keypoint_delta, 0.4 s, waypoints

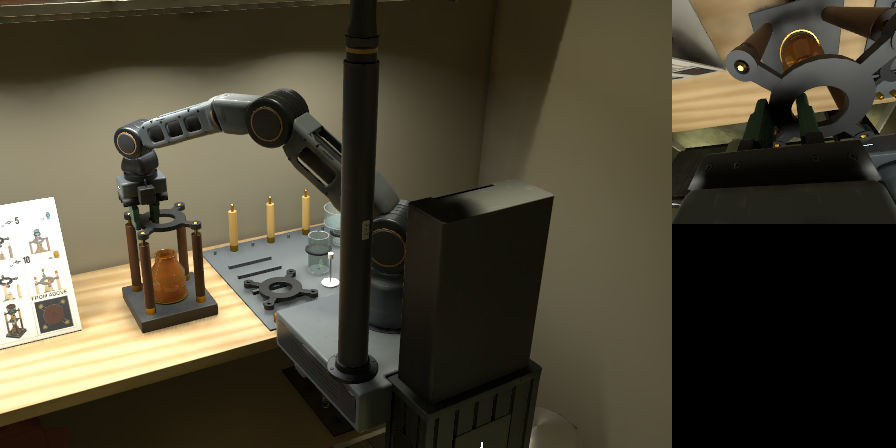R -408 650 1445, 0 100 1, 88 0 47, 29. Base. Camera 880, 1 41 91, 100 -2 0

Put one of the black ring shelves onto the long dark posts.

R500510500526501514474501486 B500500500
